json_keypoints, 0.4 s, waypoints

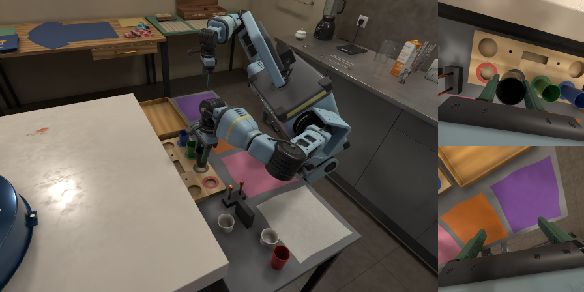R 419 -271 1008, 0 0 -100, 0 -100 0, 110. L 550 192 918, 20 6 -98, 24 -97 -1, 48. Base. Camera 726 918 1604, -25 -72 -65, -96 27 7
{"right": {"points": [418.6, -270.7, 1127.8, 418.7, -205.7, 1007.8, 418.8, -335.7, 1007.8]}, "left": {"points": [527.0, 184.3, 1035.3, 558.5, 158.4, 917.4, 542.4, 224.8, 918.3]}, "base": [0.0, 0.0, 0.000]}

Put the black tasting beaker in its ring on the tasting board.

{"right": {"points": [418.6, -270.6, 1127.3, 418.6, -205.7, 1007.3, 418.6, -335.7, 1007.3]}, "left": {"points": [521.9, 165.9, 1008.9, 552.3, 141.7, 891.1, 538.4, 202.5, 891.6]}, "base": [-0.2, 0.2, 0.000]}
